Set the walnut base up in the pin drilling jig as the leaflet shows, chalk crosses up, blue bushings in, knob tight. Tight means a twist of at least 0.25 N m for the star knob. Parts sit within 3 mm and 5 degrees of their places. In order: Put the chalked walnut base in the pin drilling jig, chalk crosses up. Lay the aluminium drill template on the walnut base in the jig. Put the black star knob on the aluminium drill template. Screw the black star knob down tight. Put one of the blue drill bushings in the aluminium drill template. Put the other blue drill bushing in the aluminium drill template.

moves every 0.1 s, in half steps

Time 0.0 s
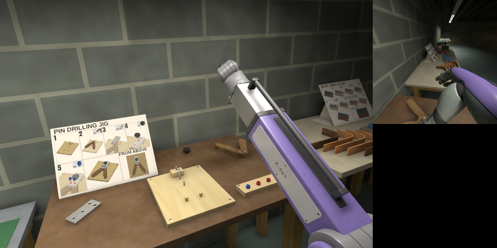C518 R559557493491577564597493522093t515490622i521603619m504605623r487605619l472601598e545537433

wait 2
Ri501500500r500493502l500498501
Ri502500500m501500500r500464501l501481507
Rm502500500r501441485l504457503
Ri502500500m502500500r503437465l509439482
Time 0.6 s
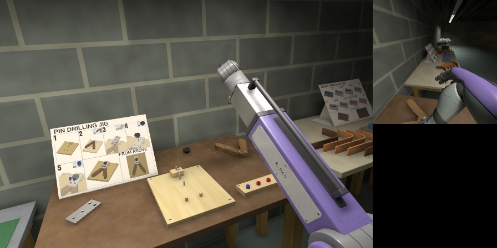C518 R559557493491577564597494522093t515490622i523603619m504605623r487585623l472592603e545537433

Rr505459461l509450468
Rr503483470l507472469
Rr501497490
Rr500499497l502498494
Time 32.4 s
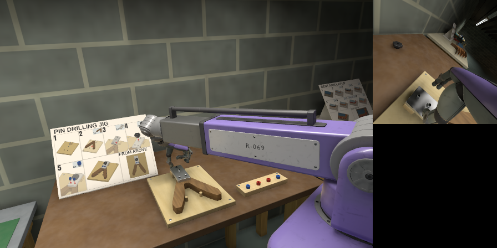C518 R485615464499600507588498547057t515512622i523583623m506584623r491531578l482532570e483563428

R509492546527468507500t500505499i500497500m500495499r500500498l501500500
R511492546526468509500t500499500i500501500m500499500r500500499l500500501
R511494548526468511500t500499500r500499500
R511494548526466511500r500500501
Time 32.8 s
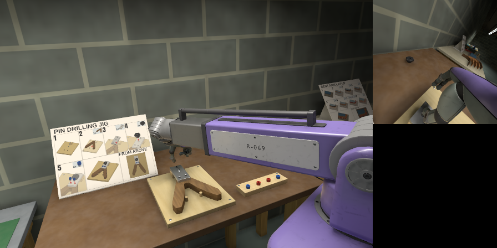C518 R486613475489596524575492565055t515512622i523582623m506583623r491531578l482532570e492565425

R510496550523466508500
R511498553520464505500
R510500556516464497500r500500499
R509502558512464491500
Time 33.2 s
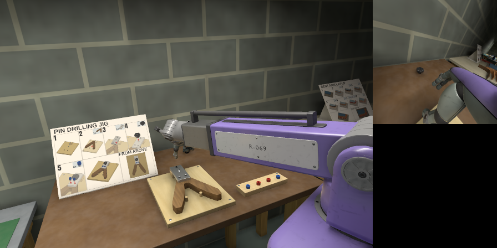C518 R488613486480592532558485580057t515511622i523583623m506583623r491531579l482532571e501568427

R509504560511464487500
R508504562511464487500
R510506563512464485500
R508506562512464485500
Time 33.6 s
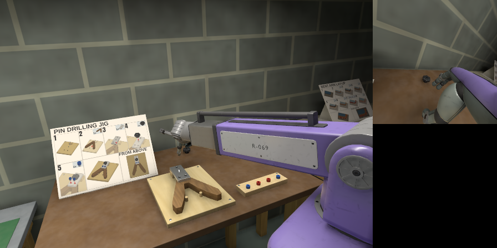C518 R489614497481592534536475590057t515511622i523583623m506583623r491531578l482532571e507571435

R508506562513464486500
R510506563513466488500
R509506560508466490500
R509508560503468491500
